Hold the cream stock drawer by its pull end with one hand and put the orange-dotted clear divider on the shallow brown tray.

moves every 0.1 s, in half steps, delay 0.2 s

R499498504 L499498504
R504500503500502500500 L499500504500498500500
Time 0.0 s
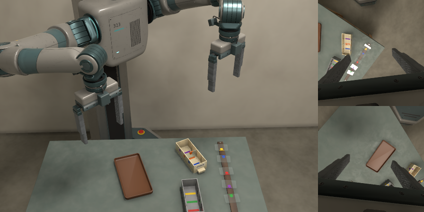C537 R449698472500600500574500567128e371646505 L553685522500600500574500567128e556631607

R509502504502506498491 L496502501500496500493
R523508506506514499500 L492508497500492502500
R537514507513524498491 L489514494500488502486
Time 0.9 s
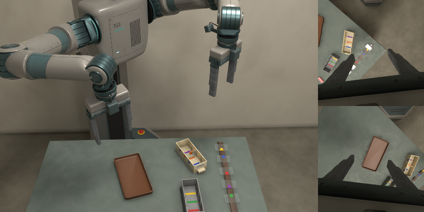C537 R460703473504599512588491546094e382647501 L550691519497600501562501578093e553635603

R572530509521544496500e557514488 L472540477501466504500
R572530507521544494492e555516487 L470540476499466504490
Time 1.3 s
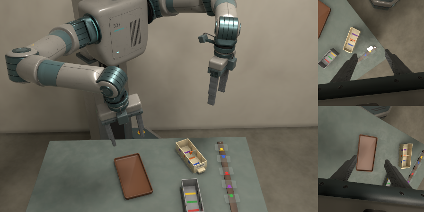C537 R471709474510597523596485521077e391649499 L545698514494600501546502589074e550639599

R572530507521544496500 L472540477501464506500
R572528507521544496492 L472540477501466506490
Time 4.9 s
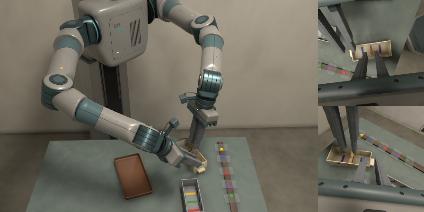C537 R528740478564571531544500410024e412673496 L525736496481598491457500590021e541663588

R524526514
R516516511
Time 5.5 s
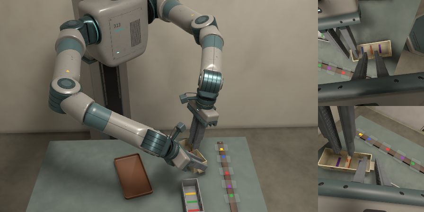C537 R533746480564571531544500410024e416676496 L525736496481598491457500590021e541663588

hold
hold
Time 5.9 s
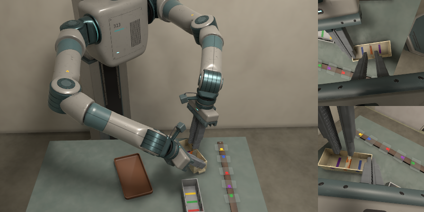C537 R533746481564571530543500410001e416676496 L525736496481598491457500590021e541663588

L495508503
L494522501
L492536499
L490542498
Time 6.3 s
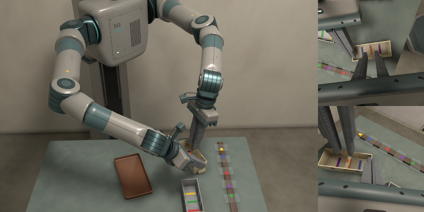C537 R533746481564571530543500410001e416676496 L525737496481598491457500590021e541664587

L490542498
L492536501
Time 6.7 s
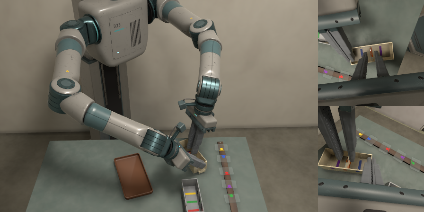C537 R533746480564571530543500410001e416676496 L524744495481598491457500590021e539668586

hold
L499500504500500500479
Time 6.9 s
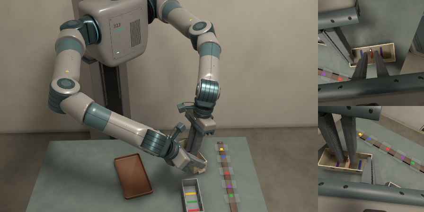C537 R533746480564571530543500410001e416676496 L523746495481598491457500590021e539669586

hold
hold
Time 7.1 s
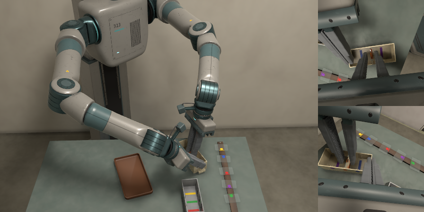C537 R533746481564571530543500410001e416676496 L523746495481598491457500590021e538669586

hold
hold
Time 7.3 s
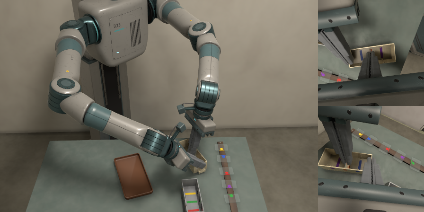C537 R533746480564571530543500410001e416676496 L523746495481598491457500590000e538669586

hold
L499490504
L499482504
L499470504
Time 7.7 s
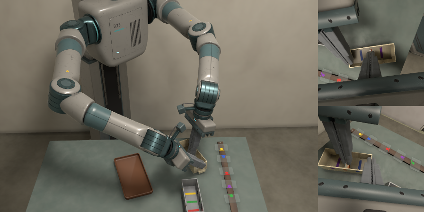C537 R533746480564571530543500410001e416676496 L523746495481598491457500590000e538669586

L499462506
L499450506
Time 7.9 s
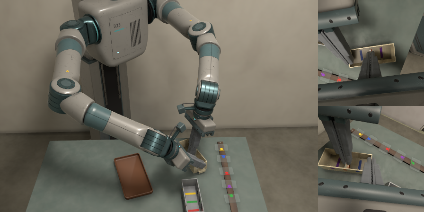C537 R533746480564571530543500410001e416676496 L523745495481598492457500590000e538668586

L501442504
L501442504e488470500
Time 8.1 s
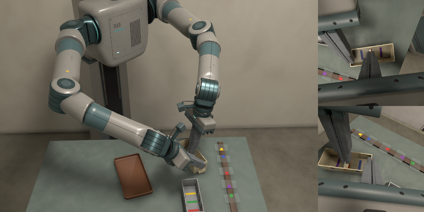C537 R533746481564571530543500410001e416676496 L523742495481598492457500590000e538666586

L499450504
L499466504
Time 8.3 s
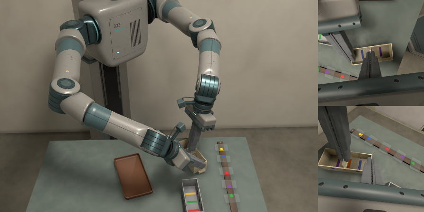C537 R533746481564571530543500410001e416676496 L523737495481598491457500590000e538664586

hold
hold
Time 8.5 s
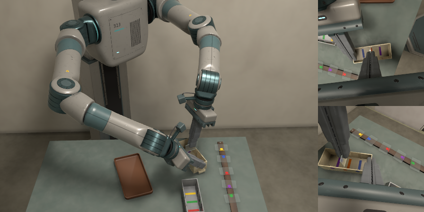C537 R533746481564571530543500410001e416676496 L523734495481598491457500590000e538661586

hold
hold
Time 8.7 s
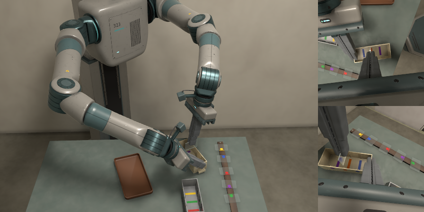C537 R533746481564571530543500410001e416676496 L523733495481598491457500590000e538661586

L491496506496500499500
L478496508492502499500
L456494510485504495500
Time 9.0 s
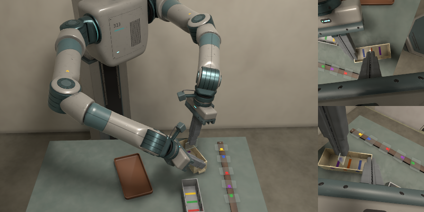C537 R533746481564571530543500410001e416676496 L523732495481598491457500590000e538660586

L433490512479506492500
L406488514471510491500
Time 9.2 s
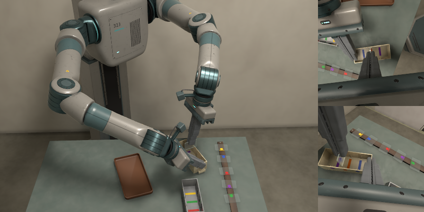C537 R533746480564571530543500410001e416675496 L521732495482598489457502590000e541658588

L386486514465512490500
L371488508461514489500
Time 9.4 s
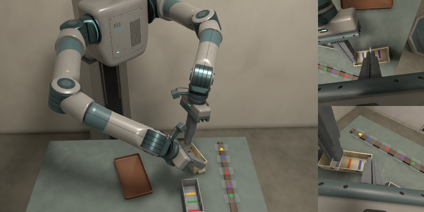C537 R533746481564571530543500410001e416676496 L516732495484597484459509591000e544654591

L362492498459516489500
L364498478458516486500e438454483
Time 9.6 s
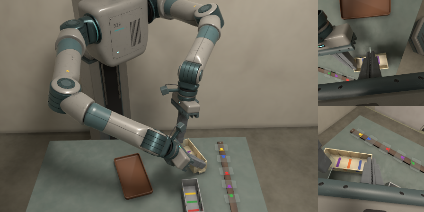C537 R533746481564571531543500410001e416676496 L507731496487596475463519591000e545648592

L367506462458516486500e416466471
L377516450460516487500e413496462
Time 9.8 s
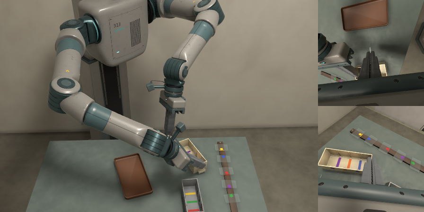C537 R533746481564571530543500410001e416676496 L496730495489593464467531589000e541644592

L386524445461514489500e430542457
L404536448467512490500e456586460
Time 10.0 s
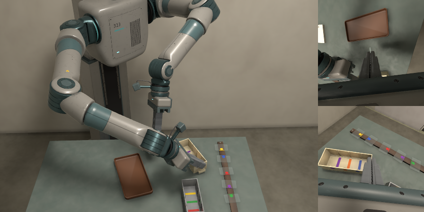C537 R533746481564571531543500410001e416676496 L485731492492588454473542586000e533641589

L423546456473510493500e472604465
R502498502 L447546468481506495500e479596472
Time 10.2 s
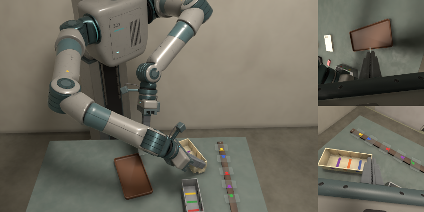C537 R533746480564571530543500410001e416676496 L476734487492584446478552583000e529646586

L465538480487504496500e485576481
L479522490e492554488
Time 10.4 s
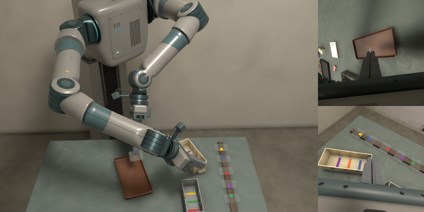C537 R533746480564571530543500410001e416676496 L470738483492580440481558579000e527654583

Le499532496
hold
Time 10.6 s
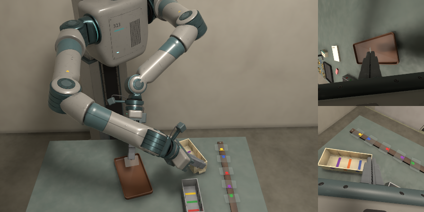C537 R533746480564571530543500410001e416676496 L467741482493578438483561578000e526659582

L502500502498500502500
hold
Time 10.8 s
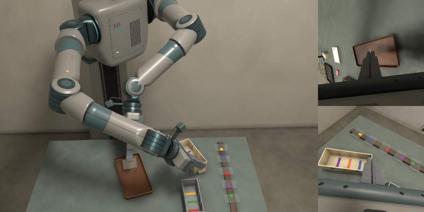C537 R533746480564571530543500410001e416676496 L466742481493577437483561577000e526660582

hold
L499496504
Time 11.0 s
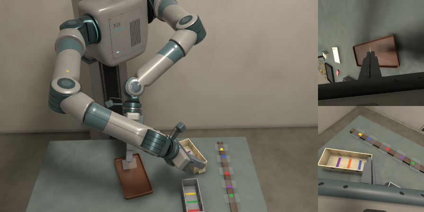C537 R533746480564571530543500410001e416676496 L466742481493577437483562577000e527660582

L499496504
hold
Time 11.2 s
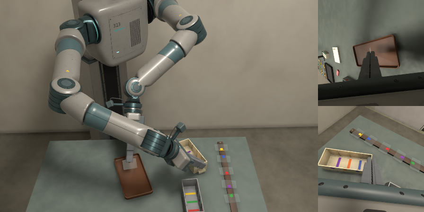C537 R533746480564571530543500410001e416676496 L466742481492577436483562577000e527660582

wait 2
L500498502
hold
L500498502
hold
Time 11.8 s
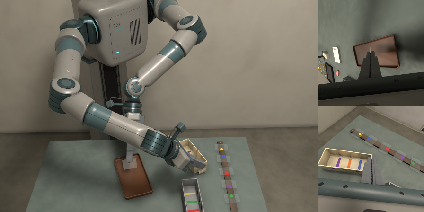C537 R533746480564571530543500410001e416676496 L466742481492577436483562577000e527660582

hold
L501506504
L501516504500500498500
L501526504
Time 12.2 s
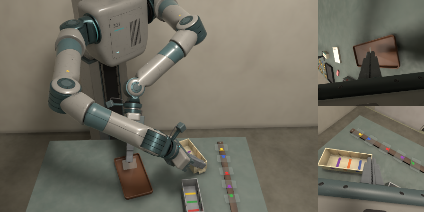C537 R533746480564571530543500410001e416676496 L466742481492577436483562577000e527660582

L501526504e499536496
L501520504e506540499
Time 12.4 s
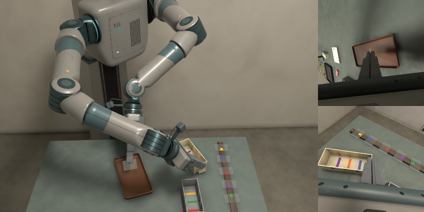C537 R533746480564571530543500410001e416676496 L466744481493577437483562577000e526662582

L501512504500500500514e506536499
Le506526501
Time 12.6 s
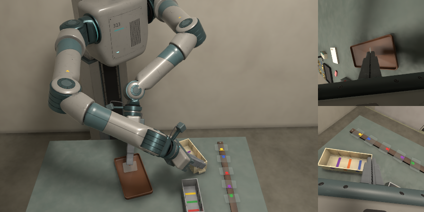C537 R533746480564571530543500410001e416676496 L466746481493577437483562577000e527665582

hold
hold
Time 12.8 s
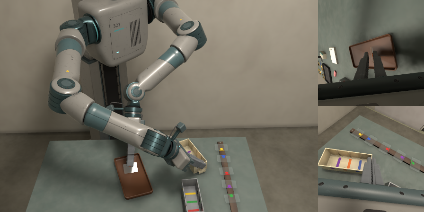C537 R533746480564571530543500410001e416676496 L467747481493577437483562577014e528666582

hold
hold
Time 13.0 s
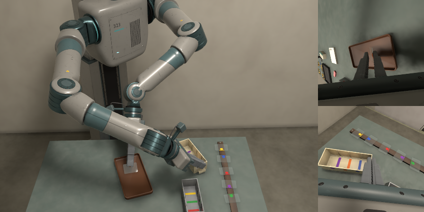C537 R533746480564571530543500410001e416676496 L467747481493577437483562577014e528667582

L498498514
L496500524
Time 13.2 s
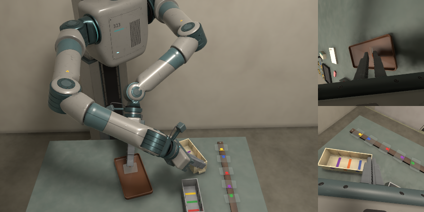C537 R533746480564571530543500410001e416676496 L467747481493577437483562577014e528667582

L494500533
L493500537
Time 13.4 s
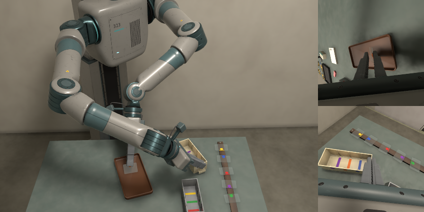C537 R533746480564571530543500410001e416676496 L466747482493577437483562577014e528667582

L495490538
R499498504500500500523 L497476538
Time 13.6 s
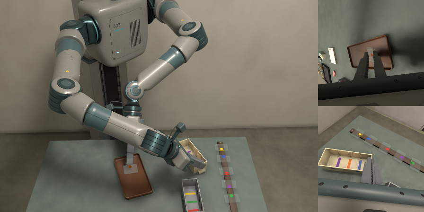C537 R533746480564571530543500410001e416676496 L466747485493577437483562577014e530667582

L501448541
L501424549500500500519
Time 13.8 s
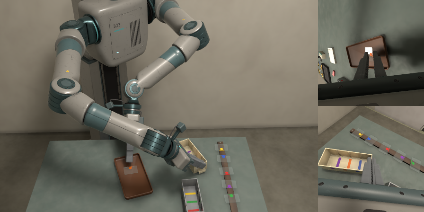C537 R533746480564571530543500410012e416676496 L465746488493577437483562577014e531665583

L504400556
L507390564500500500537
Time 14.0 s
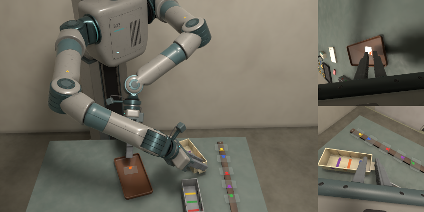C537 R533746480564571531543500410024e416676496 L466741491493577436483562577016e533661584

L507388564e531414532
R500494502 L506396560502500500507
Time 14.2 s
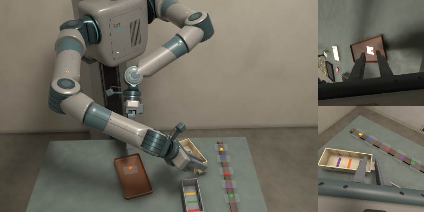C537 R533746481564571531543500410024e416676496 L466733496493577436483562577053e536655587

R490486498 L506418548
R481474493498500500504e490484498 L502440535
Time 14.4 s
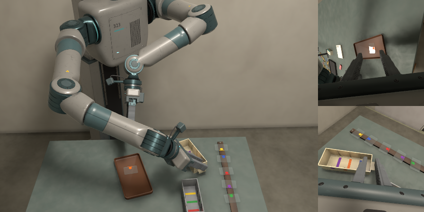C537 R533746481564571531543500410024e416676496 L467724501493577436483562577060e539648589

R466458486 L502466523
R454442482500500500514
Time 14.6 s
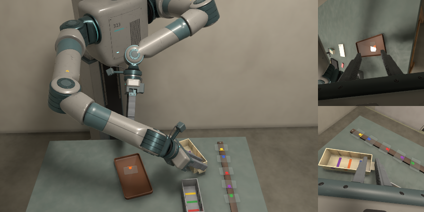C537 R532745480564571530543500410028e415675496 L467719504493577437483562577060e540644591

R445418478
R437402475500500500513
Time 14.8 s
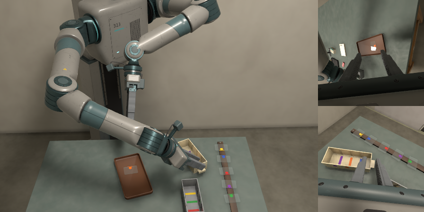C537 R529741478564571530543500410042e412672496 L467717505493577437483561577060e541642592

R436392472
R437396475500498500505
